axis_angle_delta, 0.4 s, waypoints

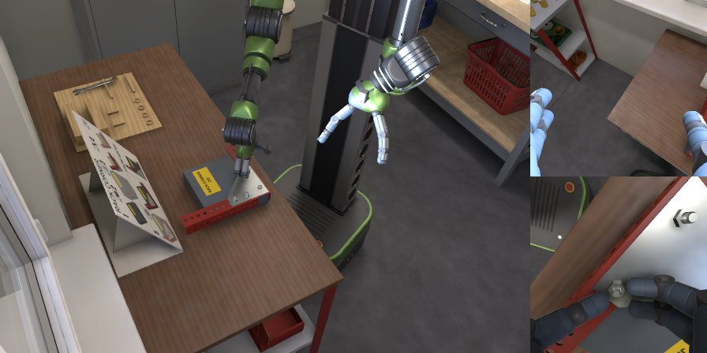R 464 -16 64, 1 1 -100, 91 42 1, 16, tips 0 -17 129, 12 16 131, -12 15 130. L 512 339 434, 62 16 -77, 12 -99 -11, 126, tips 0 75 145, 12 -74 147, -12 -74 147. Base. Camera 1294 668 1229, -54 -39 -74, -63 78 4

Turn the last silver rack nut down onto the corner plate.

right position: 0.2 0.6 0.1; rotation: 0.00 0.00 1.00 63.8; thumb: 0.0 -0.1 0.0; index: 0.0 0.0 0.0; middle: 0.0 0.0 0.0
left position: 0.0 0.0 0.0; rotation: 0.46 -0.87 -0.17 0.1
base: 0.0 0.0 0.0
